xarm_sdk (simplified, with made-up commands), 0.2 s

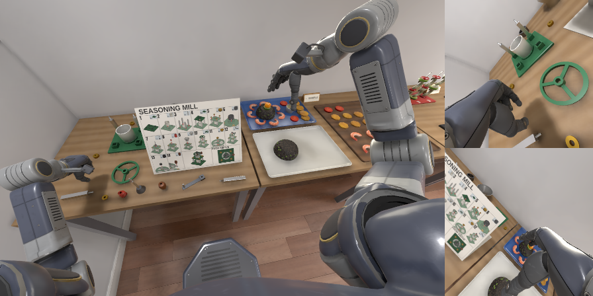R 503 -278 341, 0 0 -100, 97 25 0, 96, tips 15 -12 123, 21 106 124, 4 106 125, -13 107 122, -28 104 102. L 478 472 84, 0 21 -98, -100 -5 -1, 14, tips 15 -26 125, 16 -67 125, 6 -43 74, -10 -40 66, -22 -39 60. Base. Camera 108 -13 622, 61 -10 -79, -17 -99 0
right.set_servo_cartesian([503.4, -278.1, 340.8, -179.8, 0.0, 104.4])
right.set_gripper_position(850)
right.move_thumb(15.0, -12.0, 123.1)
right.move_index(21.1, 105.7, 124.2)
right.move_middle(4.0, 106.3, 125.3)
right.move_ring(-12.5, 106.7, 121.6)
right.move_little(-28.1, 104.4, 102.2)
left.set_servo_cartesian([478.5, 472.0, 84.1, -179.4, 12.0, -87.3])
left.set_gripper_position(125)
left.move_thumb(15.2, -26.1, 124.6)
left.move_index(15.6, -67.0, 125.3)
left.move_middle(5.8, -43.5, 74.3)
left.move_ring(-10.1, -40.4, 65.8)
left.move_little(-21.7, -38.9, 59.7)
base.move(0.0, 0.0, 0.0)

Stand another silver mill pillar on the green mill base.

right.set_servo_cartesian([503.3, -278.2, 340.9, -179.9, 0.1, 104.4])
left.set_servo_cartesian([453.5, 500.0, 66.6, -179.8, 13.1, -86.9])
left.set_gripper_position(126)
left.move_thumb(15.3, -26.0, 124.5)
left.move_index(15.5, -67.3, 125.3)
left.move_middle(5.7, -43.4, 74.3)
left.move_ring(-10.1, -40.5, 66.0)
left.move_little(-20.9, -39.5, 58.9)
